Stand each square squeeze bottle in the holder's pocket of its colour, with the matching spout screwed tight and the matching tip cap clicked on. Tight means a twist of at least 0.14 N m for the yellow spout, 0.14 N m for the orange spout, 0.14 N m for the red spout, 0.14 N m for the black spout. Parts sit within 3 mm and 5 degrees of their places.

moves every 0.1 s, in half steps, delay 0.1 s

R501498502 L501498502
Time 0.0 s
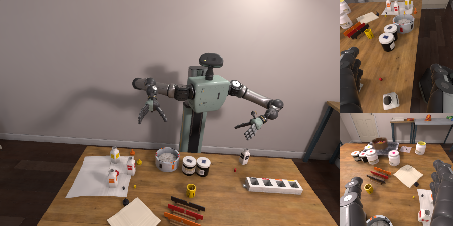C529 R483649497508534406401497490126t500425645i523574647m500574647r477574647e447646629 L632686531416549478485519597127t500576645i523426647m500426647r477426647e721676613

R501496502 L501496502
R501488502e501488498 L499488502e500490500
R501476502e500476500 L499476502e500478500
R499464504e499468498 L501466504e498468499
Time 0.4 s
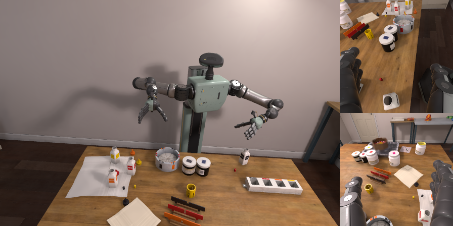C529 R484647497508534406401497490126t500425645i523574647m500574647r477574647e447645629 L632684531416549478485519597127t500576645i523426647m500426647r477426647e721675613

R499456504e499462498 L501458504e498460499
R501448502e499454496 L499448502e499454498
R501448502e499454496 L501448502e499454496
R501450502e499454496 L501450502e501456498
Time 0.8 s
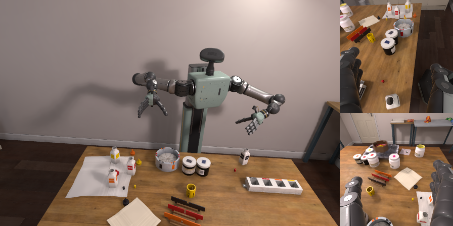C529 R483637497508534406401497490126t500425645i523574647m500574647r477574647e446637628 L632674532416549478485519597127t500576645i523426647m500426647r477426647e721666612

R501458502e501460498 L501460502e500460500
R501460502e499462498 L501462502e500462500
R501458502e501462498 L499462502e498462499
R501458504e501460498 L499458502e498460499
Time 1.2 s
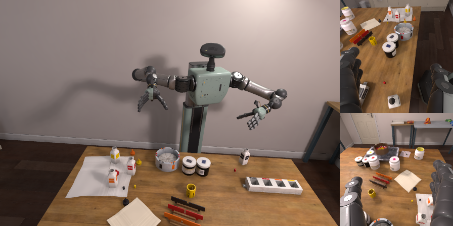C529 R483628497508534406401497490126t500425645i523574647m500574647r477574647e446628628 L632665531416549478485519597127t500576645i523426647m500426647r477426647e721657612

R501456504e500456500 L501456502e500458500
R499458502e500458500 L501460502e500460500
R501460502e499462498 L501460504e500462500
R501458502e499462498 L501458502e499462498
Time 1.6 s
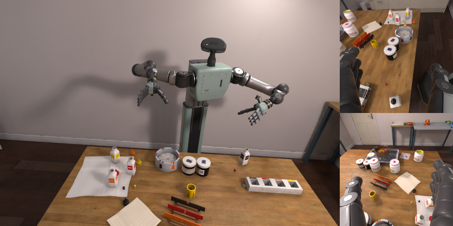C529 R483619497508534406401497490126t500425645i523574647m500574647r477574647e446619628 L632656531416549478485519597127t500576645i523426647m500426647r477426647e721648612

R501456502e499460498 L501458502e499460498
R501458504e501458498 L499460502e500458500
R501460504e500460500 L499460504e500460500
R501460502e501460498 L501460504e500462500
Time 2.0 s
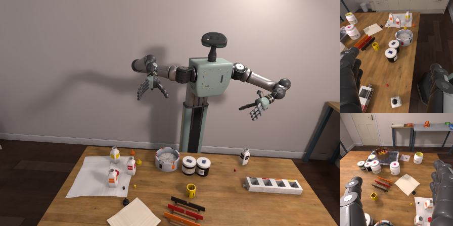C529 R483610497508534406401497490126t500425645i523574647m500574647r477574647e446610628 L632647531416549478485519597127t500576645i523426647m500426647r477426647e721639612

R501462502e499464498 L501462502e500464500
R501462502e499464498 L501464502e498464499
R501462502e500462500 L501464502e498462499
R501468504e499462502 L501468502e499462502
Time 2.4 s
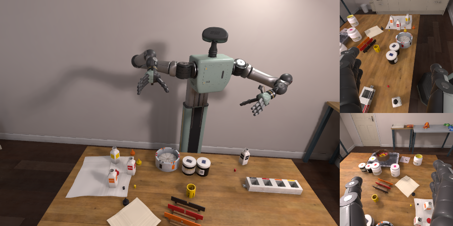C529 R484602497508534406401497490126t500425645i523574647m500574647r477574647e446602628 L632639531416549478485519597127t500576645i523426647m500426647r477426647e721631612

R499476504e499470502 L501476502e499472502
R501486504 L501488504
R501496502
hold
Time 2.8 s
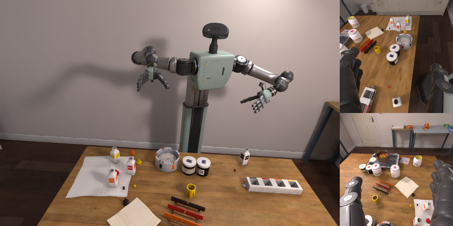C529 R483598497508534406401497490126t500425645i523574647m500574647r477574647e447596629 L632636532416549478485519597127t500576645i523426647m500426647r477426647e721625613

hold
hold
L491510502488510492500t500499500i500501500m500501500r500501500
L480526498473520484500t500496500i500504500m500504500r500504500
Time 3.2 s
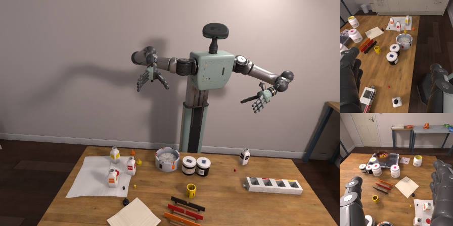C529 R483598497508534406401497490126t500425645i523574647m500574647r477574647e446596629 L632636531416550478486520597127t500576645i523426647m500426647r477426647e721625613

L468544495459530476500t500492500i500508500m500508500r500508500
L462556494450538469500t500490500i500510500m500510500r500510500
L464556496449542467500t500490500i500510500m500510500r500510500
L469550500450544465500t500491500i500510500m500510500r500510500
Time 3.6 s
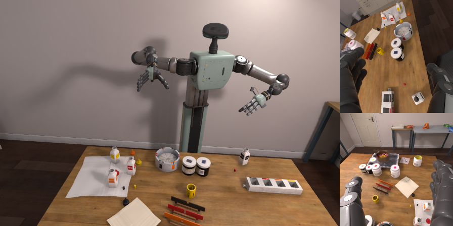C529 R483598497508534406401497490126t500425645i523574647m500574647r477574647e446596629 L624647530421559481516550585113t500567645i523436647m500436647r477436647e718625607

L473550501450546465500t500493500i500510500m500510500r500510500
L474552503450548465500t500494500i500511500m500511500r500511500
L478552504453550466500t500494500i500511500m500511500r500511500
L482548503457552467500t500493500i500511500m500511500r500511500
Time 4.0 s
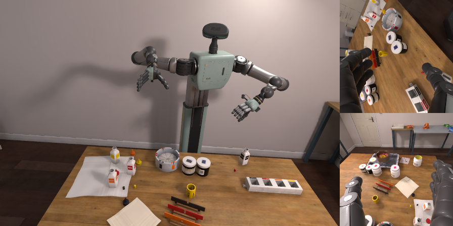C529 R483598497508534406401497490126t500425645i523574647m500574647r477574647e447596629 L618659530432571482557567549092t500558646i523449647m500449647r477449647e714624599

L486548504457552467500t500492499i500504500m500504500r500504500
L490548506458552465500t500491499i500505500m500505500r500505500e485482473
L495546505460554466500t500491500e483484472
L496542505464556467500t500499500i500502500m500502500r500502500e481486472
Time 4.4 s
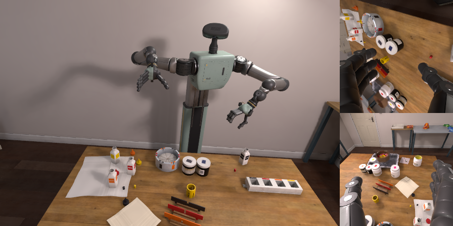C529 R483598496508534406401497490126t500425645i523574647m500574647r477574647e447596629 L616670530444581483583556499076t500550645i523457647m500457647r477457647e710622592

L500542506466556467500t500487499i500509499m500509499r500509499
L503542505466558466500t500499500i500501500m500501500r500501500
L507538504470558465500t500497500
L511536505472558465500
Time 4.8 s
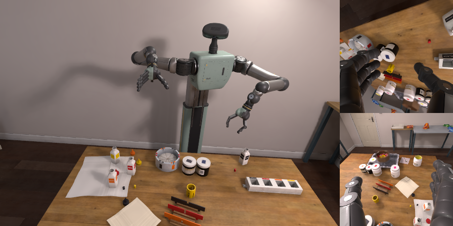C529 R483598497508534406401497490126t500425645i523574647m500574647r477574647e447596629 L616680530459589482582528450065t500543645i523461647m500461647r477461647e706619587

L513534504472558465500t500499500
L516532502474560466500e484464477
L518530501477560464500e480456474
L523528500479560463500
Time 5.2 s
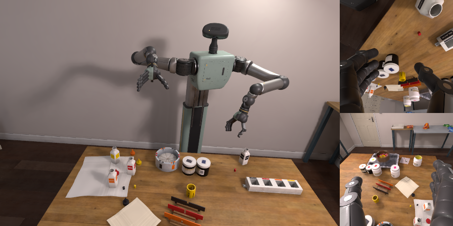C529 R483598497508534406401497490126t500425645i523574647m500574647r477574647e447596629 L619688530474594479554496416067t500543645i523459647m500459647r477459647e702615582

L525526501481560464500
L527522499482560462500
L530520498484560460500
L532518498488558461500e480478482
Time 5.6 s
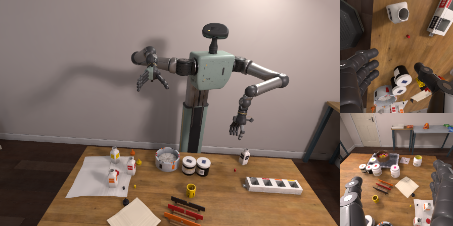C529 R483598497508534406401497490126t500425645i523574647m500574647r477574647e446596629 L625694529491596473506473404067t500543645i523459647m500459647r477459647e698610578

L532516497489558459500e475458476
L535514495490558460500e474456480
L538510492493558459500
L540506492493558457500
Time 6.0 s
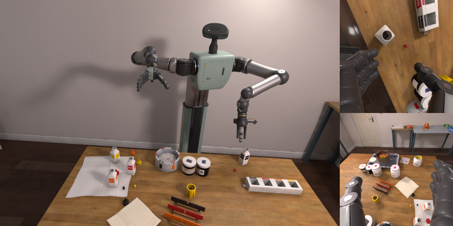C529 R483598497508534406401497490126t500425645i523574647m500574647r477574647e446596629 L633698528507594466455472415067t500543645i523459647m500459647r477459647e693603574

L542504491496556455500
L540504490498554456500
L538512492499550460500
L531520494499542466500
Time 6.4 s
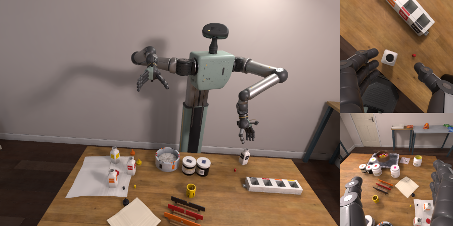C529 R483598497508534406401497490126t500425645i523574647m500574647r477574647e446596629 L642700525521588457418492443067t500543645i523459647m500459647r477459647e688599571

L519530497498524479500
L511534499e499532496
L506522502e503526503
L503508503500500500500e501512502
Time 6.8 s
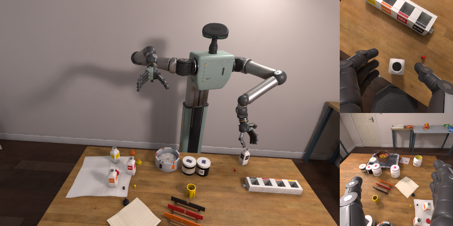C529 R483598497508534406401497490126t500425645i523574647m500574647r477574647e446596629 L645706523525585453410503457067t500543645i523459647m500459647r477459647e687602570

hold
hold
hold
hold
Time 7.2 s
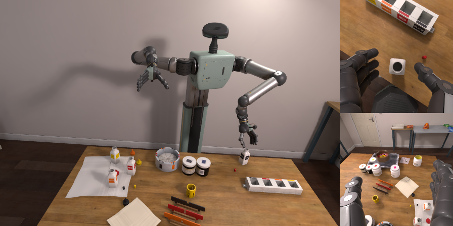C529 R483598497508534406401497490126t500425645i523574647m500574647r477574647e447595629 L646707523525585453410503457067t500543645i523459647m500459647r477459647e687604570

L501496502
hold
L501496504
hold
L501498502
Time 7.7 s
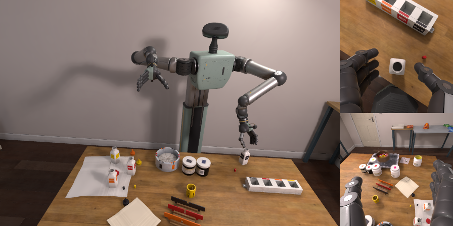C529 R483598497508534406401497490126t500425645i523574647m500574647r477574647e447595629 L646706524525585453410503457067t500543645i523459647m500459647r477459647e687603570

hold
L501510502500502500500t500497500i500503500m500503500r500503500
L499530504499504502500i500502500m500502500r500502500
L496546505499506502500t500486498i500507499m500507499r500507499
L496558507500506500500t500498500i500502500m500502500r500502500
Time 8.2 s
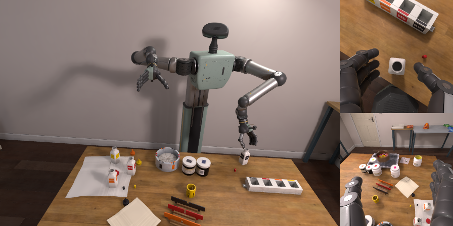C529 R483598497508534406401497490126t500425645i523574647m500574647r477574647e447595629 L645709524524585453409502458064t500542645i523461647m500461647r477461647e688605570

L495558505t500495500i500504500m500504500r500504500
L497554503t500503500i500499500m500499500r500499500
L499546504t500502500
L501540504i500499500m500499500r500499500
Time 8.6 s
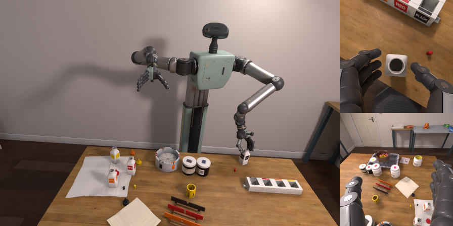C529 R483598497508534406401497490126t500425645i523574647m500574647r477574647e447595629 L644722524523585453408503460055t500536645i523464647m500464647r477464647e686614570

L501526502
L501510502
L501500502
hold
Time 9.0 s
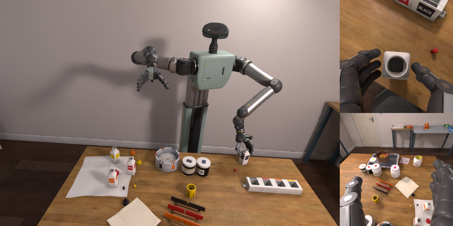C529 R483598497508534406401497490126t500425645i523574647m500574647r477574647e447595629 L644728524523585452408502460057t500538645i523463647m500463647r477463647e685618570

hold
Lt500497500i500503500m500503500r500503500
Lt500495500i500505500m500505500r500505500
Li500505500m500505500r500505500
Lt500495500i500505500m500505500r500505500
Lt500495500i500505500m500505500r500505500
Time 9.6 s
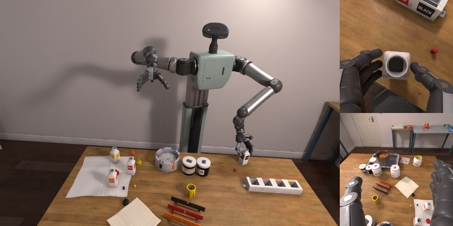C529 R483598497508534406401497490126t500425645i523574647m500574647r477574647e447595629 L644728524523585452408502460050t500535645i523467647m500467647r477467647e685618570

Lt500495500i500505500m500505500r500505500
Lt500499500i500505500m500505500r500505500
Lt500497500i500501500m500501500r500501500
Lt500490498i500503499m500503499r500503499
Lt500484495i500506498m500506498r500506498
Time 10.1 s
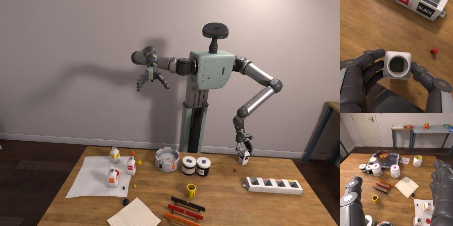C529 R483598497508534406401497490126t500425645i523574647m500574647r477574647e447595629 L644728524523585452408502460043t500532645i523471647m500471647r477471647e685617570

Lt500483495i500508498m500508498r500508498
Lt500483495i500509498m500509498r500509498
Lt500484496
hold
Li500509498m500509498r500509498
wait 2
L508476502
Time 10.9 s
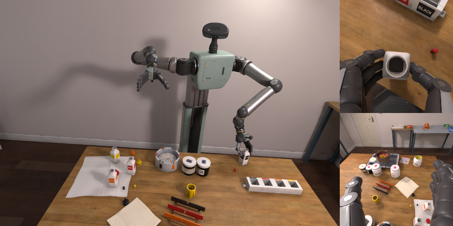C529 R483598497508534406401497490126t500425645i523574647m500574647r477574647e447595629 L644728524523585452408502460040t500529644i523472646m500472646r477472646e685618570

L518450503
L542436508499496502500
L566432510498492501500
L584440513498490499500
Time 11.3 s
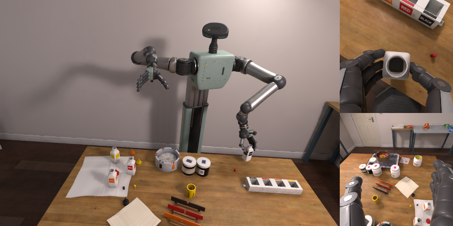C529 R483598496508534406401497490126t500425645i523574647m500574647r477574647e447595629 L651717525523585452409502458040t500529644i523472646m500472646r477472646e690611573

L593452516501490498500
L600468522502490501500
L603482527502490501500e573494579
L603492533500490500500e569504586
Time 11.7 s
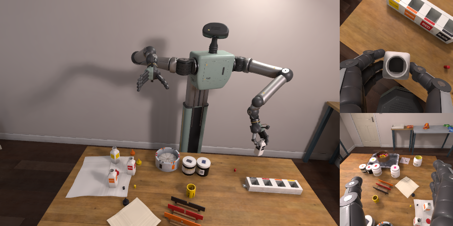C529 R483598497508534406401497490126t500425645i523574647m500574647r477574647e447595629 L671708528527585455412502452040t500529644i523472646m500472646r477472646e705602584

L602498535500490500500e559502585
L601498539500490500500e556510595
L600500545500490500500e551512600
L596500550500490500500
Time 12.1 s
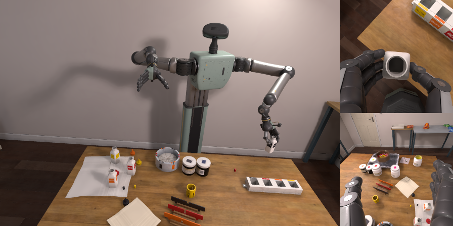C529 R483598497508534406401497490126t500425645i523574647m500574647r477574647e447596629 L694708536530585457416502445040t500529644i523472646m500472646r477472646e720603604

L595498554498490499500e537508604
L594498558498490499500e529514610
L589498560501490498500
L586498564501490498500
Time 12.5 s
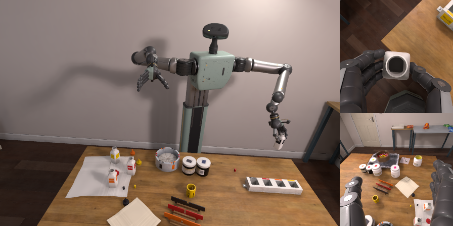C529 R484598497508534406401497490126t500425645i523574647m500574647r477574647e446596629 L715708547533585459421502439040t500529644i523472646m500472646r477472646e728605627

L585500567500490500500
L580500570500490500500
L578498576500490500500
L573498579500490500500
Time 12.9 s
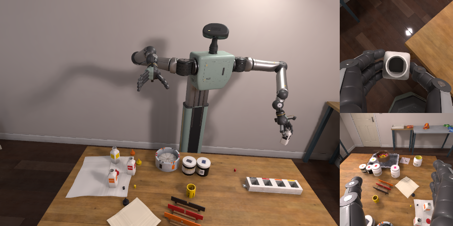C529 R484598497508534406401497490126t500425645i523574647m500574647r477574647e446596628 L733708562537585462426502433040t500529644i523472646m500472646r477472646e730606648

L570498582498490499500
L565498585500490500500
L561498588500488500500
L555498592500486500500
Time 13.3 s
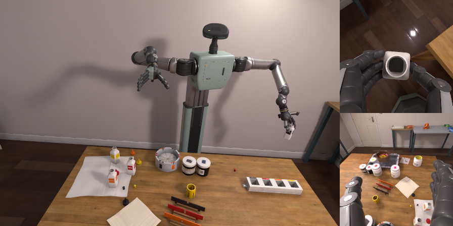C529 R484598497508534406401497490126t500425645i523574647m500574647r477574647e446596628 L749708580539585465431502428040t500529644i523472646m500472646r477472646e727607669

L550500595500488500500
L547500598500490500500
L545498598499492498500
L543498599501492498500
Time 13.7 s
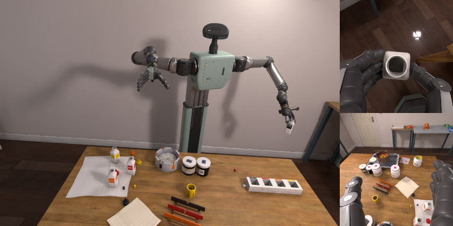C529 R484598497508534406401497490126t500425645i523574647m500574647r477574647e446596628 L761708601542585468437502422040t500529644i523472646m500472646r477472646e720606686

L541498599500492500500
L540498594500492500500e471478544
L537498589500492500500e476478535
L528498570500494500500e484476520
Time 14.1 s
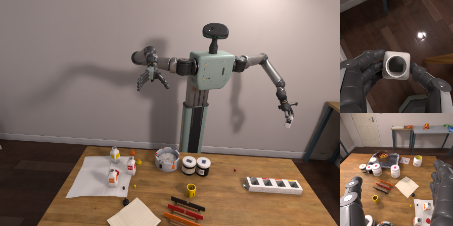C529 R484598497508534406401497490126t500425645i523574647m500574647r477574647e446596628 L770708622544585471442502418040t500529644i523472646m500472646r477472646e712603698

L518498549500496500500e494476507
L508498523
L502498507
L500498500
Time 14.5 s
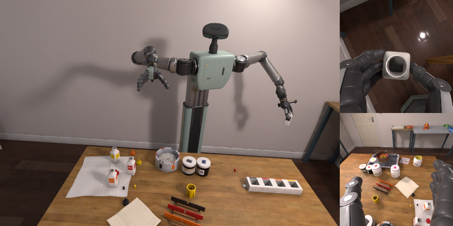C529 R484598497508534406401497490126t500425645i523574647m500574647r477574647e446596628 L773708631545585472444502417040t500529644i523472646m500472646r477472646e710598701

hold
hold
hold
L498500499
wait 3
B501499498
B502498491
